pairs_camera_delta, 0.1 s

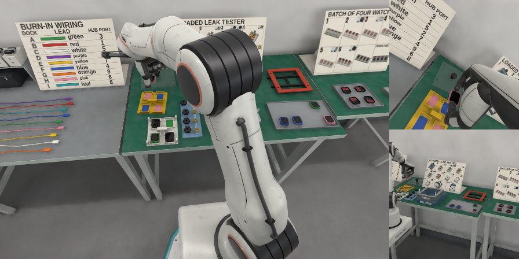R -197 -223 865, 2 59 81, 1 -81 59, 21, tips 24 37 155, 24 95 157, 9 64 89, -15 60 80, -31 59 73. Base. Head -6 54. Camera 673, 0 -59 -81

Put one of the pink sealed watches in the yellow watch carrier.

position x=-24 y=+19 z=+34 rotation rx=+0.4 ry=-0.6 rz=+0.3 grip=-15 thumb thumb_x=+0 thumb_y=+8 thumb_z=-2 index index_x=+1 index_y=-8 index_z=-3 middle middle_x=+0 middle_y=+0 middle_z=+0 ring ring_x=+1 ring_y=+0 ring_z=+0 little little_x=+1 little_y=-1 little_z=+0 | base forward=+0 left=+0 turn_left=+0.0 | head pan=-0.1 tilt=+0.0
